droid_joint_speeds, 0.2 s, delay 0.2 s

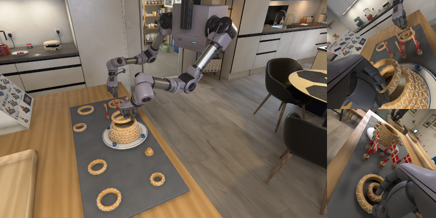R joints -3 35 103 63 -73 -49, 426 -357 919, 0 0 -100, 59 81 0, 19, tips 15 30 124, 22 64 126, 5 64 126, -11 40 66, -27 38 59. L joints 33 -9 79 32 -97 -63, 581 79 1007, 2 -8 -100, -25 96 -8, 7, tips 15 -36 124, 21 -57 126, 5 -58 125, -12 -43 55, -28 -40 51. Torso joints 664. Base. Camera 1012 826 1583, -57 -63 -53, -75 66 1

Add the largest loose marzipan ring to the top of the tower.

[0.01, -0.10, -0.24, -0.03, 0.09, -0.23, 0.80, 0.000, 0.000, 0.000, 0.000, 0.000, 0.000, 0.000, 0.000, 0.000, 0.000, 0.000, 0.000, 0.000, 0.000, 0.000, -0.05, 0.05, -0.16, 0.12, 0.18, -0.11, 1.00, 0.000, 0.000, 0.000, 0.000, 0.000, 0.000, 0.000, 0.000, 0.000, 0.000, 0.000, 0.000, 0.000, 0.000, 0.000, 0.001, 0.000, 0.000, 0.00]
